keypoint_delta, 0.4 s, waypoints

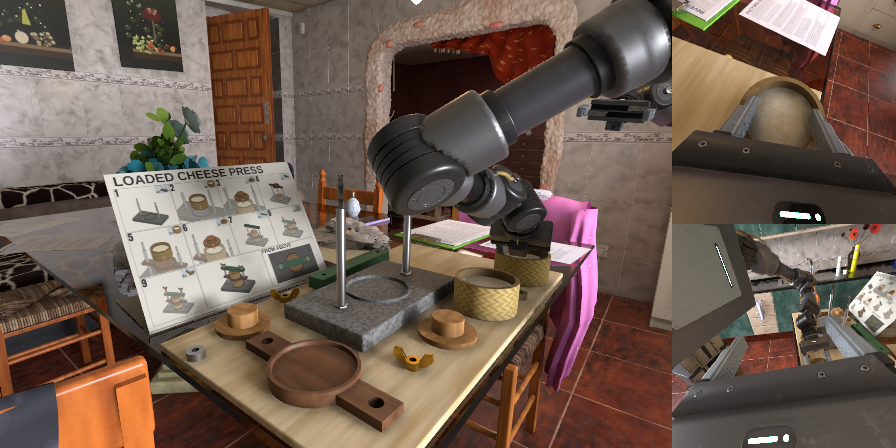R 603 -34 884, -65 10 -75, -76 -10 64, 110. L 413 263 831, 41 63 66, 85 1 -53, 73. Base. Camera 337, 0 23 97, 100 1 0

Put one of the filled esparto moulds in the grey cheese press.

R500500500 L490460490508500495492500505 B500500500
